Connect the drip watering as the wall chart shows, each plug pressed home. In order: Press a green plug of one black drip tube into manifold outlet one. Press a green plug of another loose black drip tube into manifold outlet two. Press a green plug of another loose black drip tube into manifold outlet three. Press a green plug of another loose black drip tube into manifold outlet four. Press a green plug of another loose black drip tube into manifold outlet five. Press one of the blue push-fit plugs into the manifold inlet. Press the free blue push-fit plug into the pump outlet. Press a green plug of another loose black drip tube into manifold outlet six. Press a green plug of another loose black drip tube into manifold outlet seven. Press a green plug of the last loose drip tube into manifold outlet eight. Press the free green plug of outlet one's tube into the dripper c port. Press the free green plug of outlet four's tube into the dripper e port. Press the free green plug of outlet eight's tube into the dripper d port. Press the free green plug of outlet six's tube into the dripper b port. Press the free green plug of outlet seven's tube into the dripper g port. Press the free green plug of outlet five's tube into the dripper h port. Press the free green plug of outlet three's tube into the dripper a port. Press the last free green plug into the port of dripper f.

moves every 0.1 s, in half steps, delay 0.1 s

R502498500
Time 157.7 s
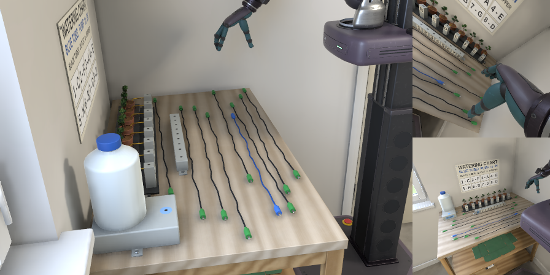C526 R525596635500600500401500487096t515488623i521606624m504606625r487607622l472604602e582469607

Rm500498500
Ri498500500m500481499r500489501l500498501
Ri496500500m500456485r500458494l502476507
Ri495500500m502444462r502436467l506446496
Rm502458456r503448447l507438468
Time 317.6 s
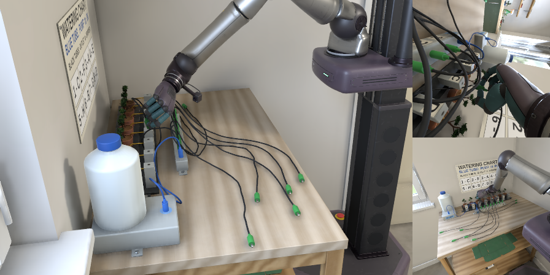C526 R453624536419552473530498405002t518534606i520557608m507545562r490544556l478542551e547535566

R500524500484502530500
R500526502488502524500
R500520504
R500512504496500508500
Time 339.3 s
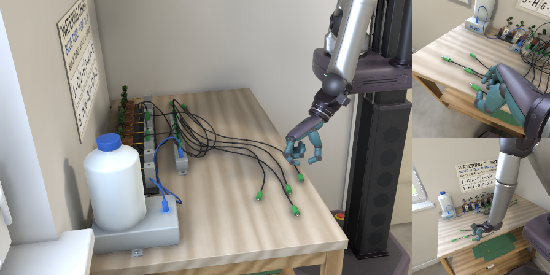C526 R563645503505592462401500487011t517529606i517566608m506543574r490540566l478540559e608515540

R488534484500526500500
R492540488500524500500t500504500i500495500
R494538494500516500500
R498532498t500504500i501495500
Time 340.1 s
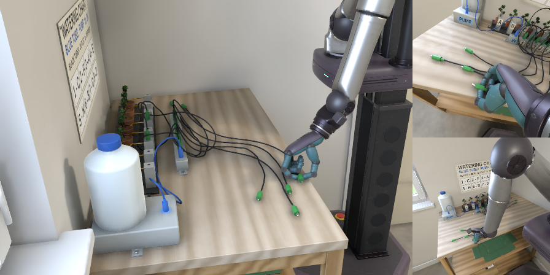C526 R560655500498592462400500504003t518533606i519558608m507543574r490540566l478540559e613525532

Rt502517490i503484489m500500497r500500497l501500497
Rt503524483i505478482m500500497
Rt503523485i505479484m500500497r500500497
Rt503524485i505477484m500500497r500500497l501500498
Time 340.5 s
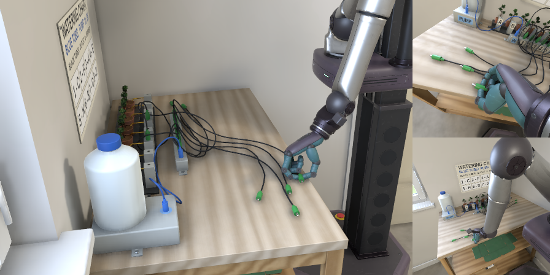C526 R560655500498592462400500504000t518535605i519557606m507543572r490540563l479540557e613525532

Rm500500497l501501498
Rm500500497r500500497l500501498
Rm500500497r500500497l500500498
R500500504t503522485i505478484m500500497l500500498
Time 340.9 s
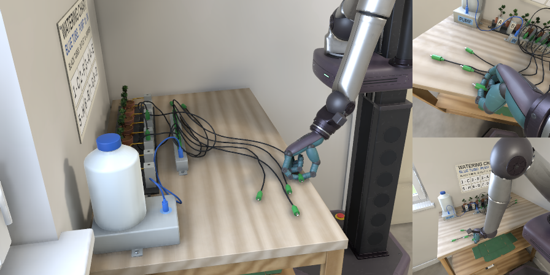C526 R560655500498592462400500504000t518535605i519557607m507544568r490540560l479540554e613525532

R498484504t503520487i505480486m500500497r500501497l500501498
R490466508t502518489i504481488m500500497l500501498
R466442520502494502500t502516491i504483490m500501498
R440426537508488506500t502512494i503487493m500501498r500501498l500501498
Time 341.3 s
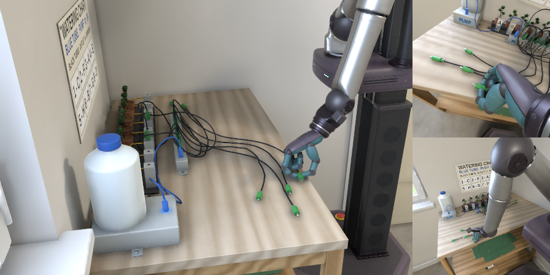C526 R559652501499593462400500503000t518535605i519557607m507544564r490541557l479541552e612521535

R413420551520474512500t501508496i502491495m500501498
R397420559530460516500t501506497i502492496m500501498r499501499
R385428567536450524500m500501499r499502500
R381434569538446528500i501492496
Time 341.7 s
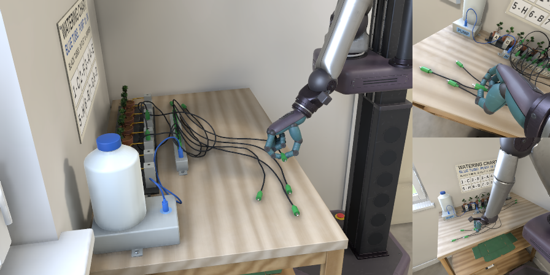C526 R543638510498597474401494486002t518534606i519557608m507545562r490541556l478542550e603510546

R381444571536446532500t501509496i501491495m500500501
R381450569536444534500t501510495i501489494
R381456569534444536500t501512494i502488493
R381462569534444536500t502514493i503486492
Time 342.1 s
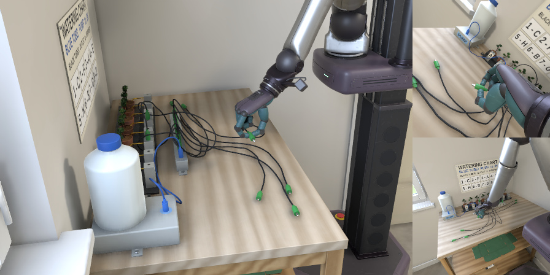C526 R522629523484599494414483451002t518534606i518557608m507545562r490543556l478542550e589505557

R381466569532444536500t502515492i503485491e423498553
R379470569532444538500t502516491i503485490
R381476565530444538500
R381482565530444538500
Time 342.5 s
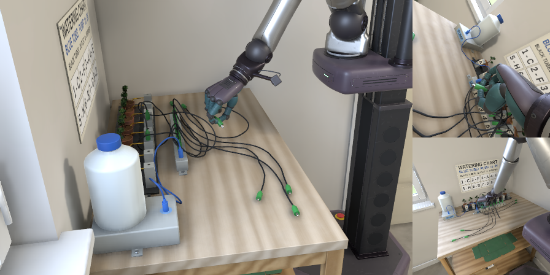C526 R499623535463593505440480422001t518534606i519557608m507545562r490543556l478542550e576505566

R381486563528444538500
R381490561528444540500
R383496557526444542500e422554519
R385502553524444542500e422566513
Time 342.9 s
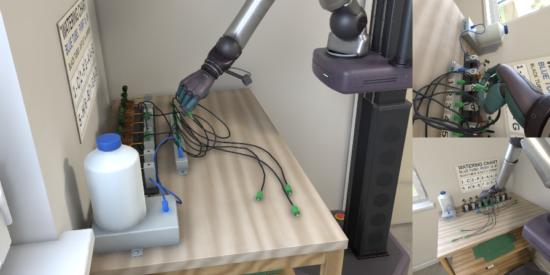C526 R476620546441580505475487404001t518534606i519557608m507545562r490543556l478542550e562511572

R392510547518450540500
R404514539514456534500
R426516527510466526500
R446512519506476520500t502515492i502485491
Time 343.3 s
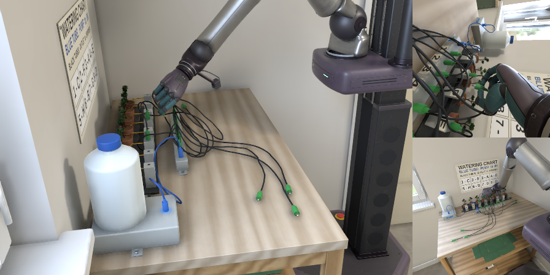C526 R457622553424565493506496400001t518534606i519557608m507545562r490543556l478542550e550523575

R468508510504486514500t502513493i502486492
R482504506502492508500t501509496i501491495r500501499
R492502502500496504500t501508497i501492496
R496502502
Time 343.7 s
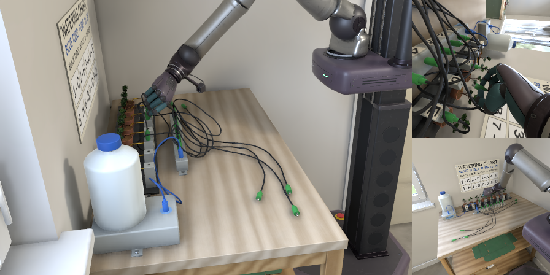C526 R451623555420559487516500401002t518534606i519557608m507545562r490543555l478542550e546528576

hold
hold
hold
hold
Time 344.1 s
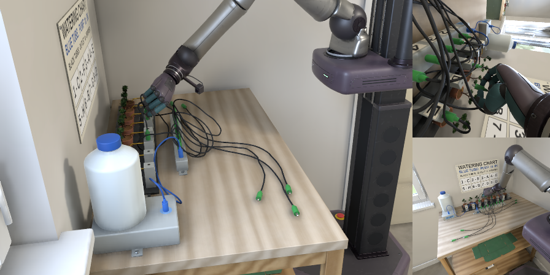C526 R450624555420559487516500401002t518534607i519557608m507545562r490544555l478542550e546528576

hold
hold
R504498502
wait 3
R500502502498500512500
R500510502494500522500
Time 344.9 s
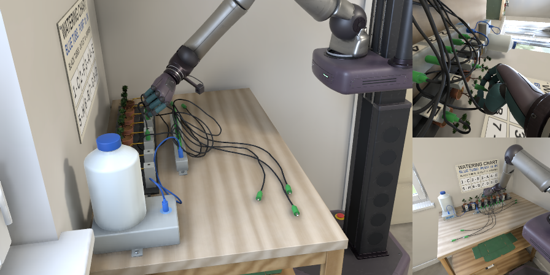C526 R450623555419558487516500401002t518534607i519557608m507545562r490544555l478542550e546528576

R500516502492500530500
R500520502490500532500
R500524502492500530500
R500526502494500524500
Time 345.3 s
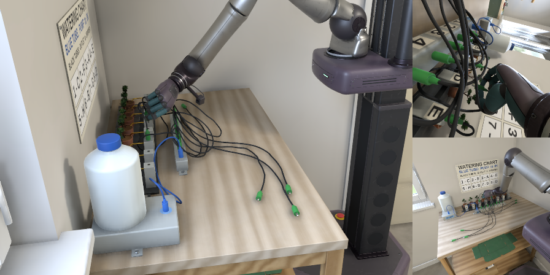C526 R450626554410541484516498401002t518534607i519557608m507545562r490544555l478542550e543533577

R500520502496500514500
R500514502
R502508502
R502506502
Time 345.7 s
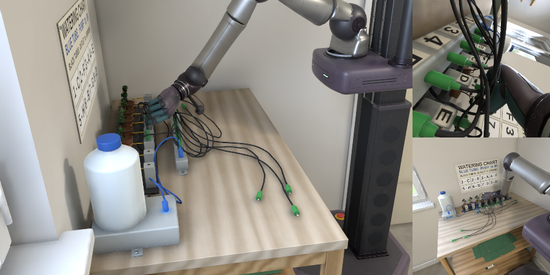C526 R449630555408536484517497401002t518534607i519557608m507545562r490544555l478542550e541537577

R502506502
R502506502
R502508504
R502512506t501509495i502490495l500500501
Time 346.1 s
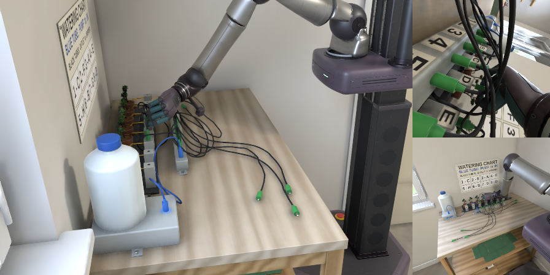C526 R449631554408535484517497401002t517534606i519557608m507545562r490544555l478542550e540538577

Rt501511495i502489494
Rt502513494i502487493
R502508508t502514493i502486492
Rt503516492i503484491r500500501
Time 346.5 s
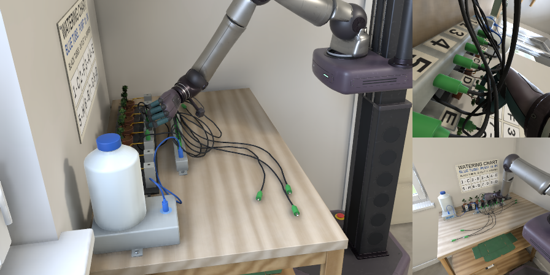C526 R449631554408535483517497401001t516535606i520557608m507545562r490544555l478542551e540539577

Rt503517491i502483489
R500508508500502500500t504520488i504480486
R500514510500506500500t505525483i506476482
R500524514500510500500i506475481
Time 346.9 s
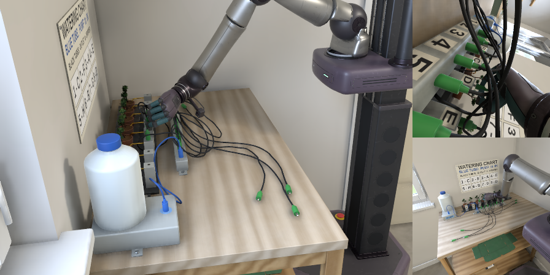C526 R449631555408535484516497401001t516535606i518557608m507545562r490544556l478542551e540539577

R502528514502518500500t505525483
R504532514502528498500
R504532514502540498500
R506528514502548498500
